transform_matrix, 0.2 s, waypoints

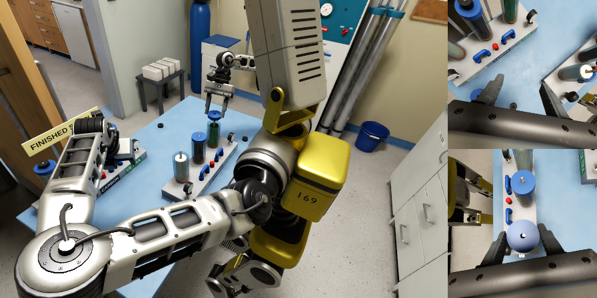R 357 -207 211, -9 46 -88, 98 19 0, 56. L 445 203 224, 30 -37 -88, -77 -64 0, 67. Base. Camera -17 498 717, 31 -69 -66, -88 -47 8
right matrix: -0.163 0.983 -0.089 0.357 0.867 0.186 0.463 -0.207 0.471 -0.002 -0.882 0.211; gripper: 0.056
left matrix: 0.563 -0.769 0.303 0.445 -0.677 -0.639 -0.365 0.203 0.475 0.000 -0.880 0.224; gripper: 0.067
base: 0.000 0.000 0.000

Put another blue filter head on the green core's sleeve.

right matrix: -0.163 0.983 -0.089 0.357 0.867 0.186 0.463 -0.207 0.472 -0.002 -0.882 0.207; gripper: 0.047
